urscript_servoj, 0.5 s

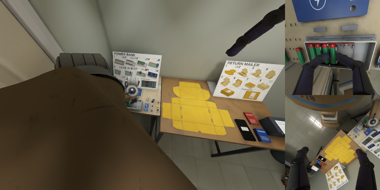R joints 161 -20 -132 58 15 95 156, 278 58 600, 0 0 -100, 0 100 0, 126, tips 0 -74 146, 0 74 147. L joints -16 21 7 106 58 -109 80, 170 486 37, -16 11 -98, 76 -62 -19, 17, tips 0 17 146, 0 -16 147. Torso joints 674. Base. Head 60 52. Camera 50 68 684, 30 53 -79, 87 -50 0
servoj([2.8178, -0.3471, -2.3000, 1.0073, 0.2539, 1.6633, 2.7173]) # right
rq_move(0) # right
set_thumb([0.000, -0.074, 0.146]) # right
set_index([0.000, 0.074, 0.147]) # right
servoj([-0.2858, 0.3728, 0.1249, 1.8448, 1.0176, -1.8967, 1.3933]) # left
rq_move(221) # left
set_thumb([0.000, 0.017, 0.146]) # left
set_index([0.000, -0.016, 0.147]) # left
set_torso([0.674])
set_base([0.000, 0.000, 0.0000])
set_head([1.0469, 0.9160])

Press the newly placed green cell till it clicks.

servoj([-0.2940, 0.3935, 0.1161, 1.8690, 1.0134, -1.9214, 1.4155]) # left
rq_move(214) # left
set_thumb([0.000, 0.018, 0.146]) # left
set_index([0.000, -0.018, 0.147]) # left
set_base([0.000, 0.000, 0.0002])
